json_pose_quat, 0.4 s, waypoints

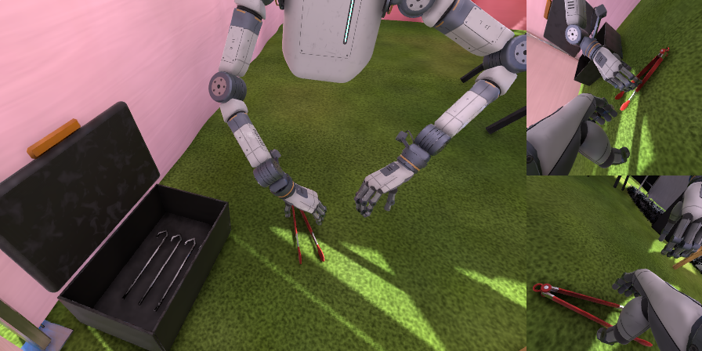R 293 18 64, -7 1 -100, -25 97 3, 73, tips 15 3 124, 21 91 125, 4 91 125, -12 92 122, -27 93 107. L 298 208 158, 25 8 -97, -35 94 -1, 57, tips 15 -10 124, 21 -83 125, 4 -83 126, -12 -83 122, -28 -85 109. Camera 905 53 760, -72 -19 -67, -26 96 1
{"right": {"position": [0.293, 0.018, 0.064], "rotation": [0.036, 0.126, -0.991, -0.008], "gripper": 0.073, "thumb": [0.015, 0.003, 0.124], "index": [0.021, 0.091, 0.125], "middle": [0.004, 0.091, 0.125], "ring": [-0.012, 0.092, 0.122], "little": [-0.027, 0.093, 0.107]}, "left": {"position": [0.298, 0.208, 0.158], "rotation": [0.130, -0.177, 0.975, 0.019], "gripper": 0.057, "thumb": [0.015, -0.010, 0.124], "index": [0.021, -0.083, 0.125], "middle": [0.004, -0.083, 0.126], "ring": [-0.012, -0.083, 0.122], "little": [-0.028, -0.085, 0.109]}}

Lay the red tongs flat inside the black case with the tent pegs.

{"right": {"position": [0.308, 0.031, 0.027], "rotation": [-0.031, 0.204, -0.979, -0.008], "thumb": [0.015, 0.002, 0.124], "ring": [-0.013, 0.092, 0.122]}, "left": {"thumb": [0.015, -0.011, 0.124], "little": [-0.027, -0.085, 0.109]}}
